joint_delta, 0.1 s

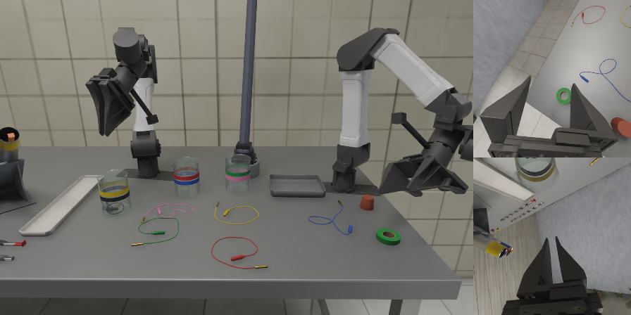R joints 21 -43 124 50 118 25, 290 -280 1059, 78 -21 -59, 28 96 3, 14. L joints -54 -5 133 54 35 53, 305 364 973, 65 -50 -58, -76 -44 -48, 75. Camera 956 153 1260, -92 -17 -34, -18 98 0

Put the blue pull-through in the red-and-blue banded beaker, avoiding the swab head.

R500500500500502500500 L500500500503501495476
